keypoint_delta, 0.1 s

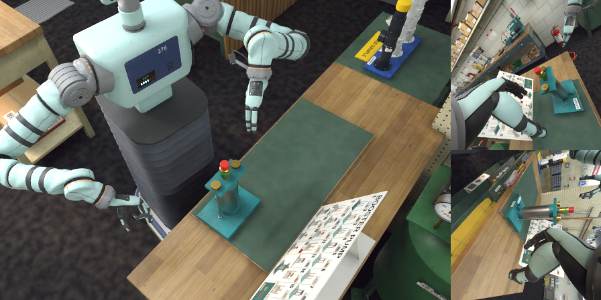R -295 980 473, 24 82 -52, 91 -1 42, 32, tips 13 8 105, 13 70 106, 5 37 62. L 30 809 705, 0 100 -1, 13 1 99, 71, tips 13 2 105, 17 -81 106, 3 -81 105. Base. Camera 1144, -4 80 59, 100 5 0

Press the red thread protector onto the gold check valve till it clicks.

R500500500504500501496500497t500500500i500500500m500500500 L503500502499499502500501502t501500500i500499500m500500500 B500500500
